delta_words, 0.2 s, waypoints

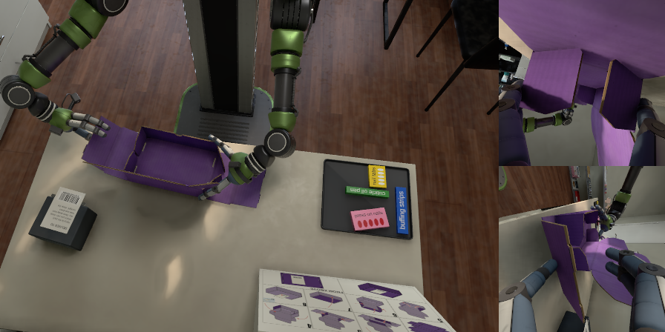R -398 947 492, 91 30 -28, 29 -95 -9, 71, tips 0 -45 146, 12 43 147, -12 43 146. L -101 985 411, -85 48 21, -17 14 -98, 126, tips 0 88 139, 12 -84 141, -12 -89 139. Base. Camera 1034, 2 92 39, 100 -2 0

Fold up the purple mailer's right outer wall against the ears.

R right 2 down 5 tipleft 1 open 9t500493500i500509500m500509500 L left 1 down 4 away 1 tipnear 1t499487507i500515506m501515507
